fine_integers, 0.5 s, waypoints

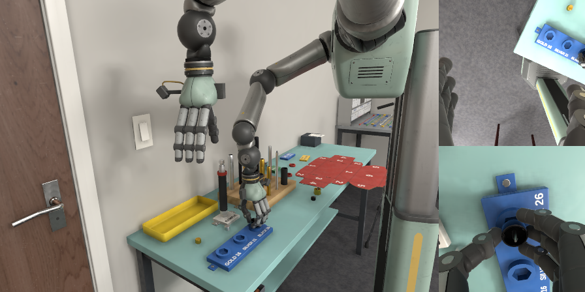R 368 95 11, -6 1 -100, -91 42 6, 24, tips 0 -19 144, 23 14 145, 0 23 147, -23 14 145. L 407 419 368, 0 0 -100, 0 -100 0, 126, tips 0 76 145, 23 -74 147, 0 -74 147, -23 -74 147. Base. Camera 174 978 524, 32 -91 -26, -95 -32 -4
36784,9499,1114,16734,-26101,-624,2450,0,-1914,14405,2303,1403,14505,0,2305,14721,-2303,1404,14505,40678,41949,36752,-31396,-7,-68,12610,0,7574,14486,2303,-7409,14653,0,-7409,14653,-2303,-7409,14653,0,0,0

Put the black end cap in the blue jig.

36824,9501,667,16740,-26102,-628,987,0,-1270,14154,2303,1392,14509,0,1019,14330,-2303,1393,14509,40667,41936,36760,-31396,-7,-69,12610,0,7576,14485,2303,-7410,14652,0,-7410,14652,-2303,-7410,14652,5,3,-1
